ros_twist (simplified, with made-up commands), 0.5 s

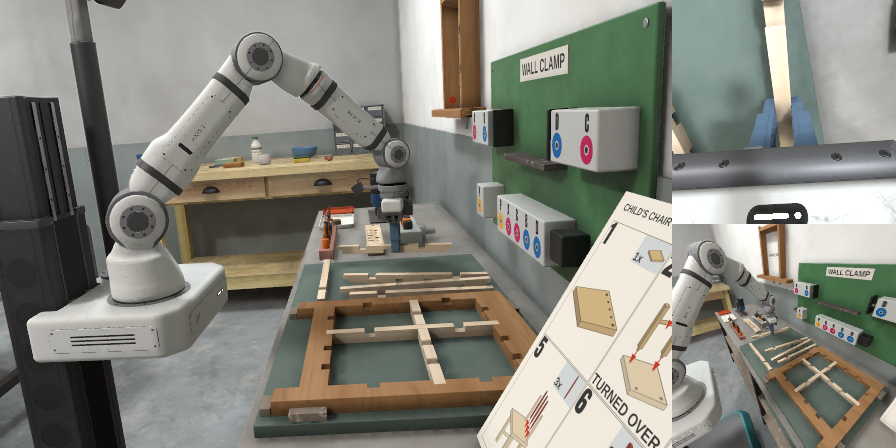R 579 235 59, 0 -1 -100, 13 99 -1, 14. Camera 548 -1002 383, -9 97 -21, 99 7 -8

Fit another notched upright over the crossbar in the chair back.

twist: {linear: {x: 0.002, y: -0.223, z: 0.055}, angular: {x: 0.01, y: -0.01, z: -1.22}}
gripper: {position: 0.000}
